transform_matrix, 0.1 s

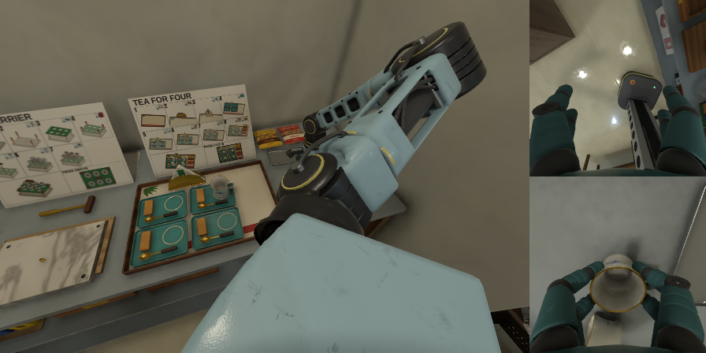R 137 -604 841, 0 0 -100, 62 -79 0, 35, tips 19 -25 131, 19 26 131, -19 26 131, -19 -26 131. L 346 330 1032, 0 0 -100, 22 -98 0, 112, tips 19 66 131, 19 -66 131, -19 -66 131, -19 66 131. Base. Head -67 49. Camera 82 -72 1398, 26 -60 -75, -92 -40 0
right matrix: 0.788 0.615 -0.001 0.137 0.615 -0.788 0.000 -0.604 -0.001 -0.001 -1.000 0.841; gripper: 0.035; thumb: 0.019 -0.025 0.131; index: 0.019 0.026 0.131; middle: -0.019 0.026 0.131; ring: -0.019 -0.026 0.131
left matrix: 0.975 0.221 0.001 0.346 0.221 -0.975 -0.002 0.330 0.000 0.002 -1.000 1.032; gripper: 0.112; thumb: 0.019 0.066 0.131; index: 0.019 -0.066 0.131; middle: -0.019 -0.066 0.131; ring: -0.019 0.066 0.131
base: 0.000 0.000 0.000
head: -1.162 0.852

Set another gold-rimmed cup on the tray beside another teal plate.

right gripper: 0.018; thumb: 0.019 -0.016 0.128; index: 0.019 0.012 0.127; middle: -0.019 0.014 0.127; ring: -0.019 -0.011 0.127
left matrix: 0.975 0.221 0.001 0.346 0.221 -0.975 -0.003 0.330 0.000 0.003 -1.000 1.032
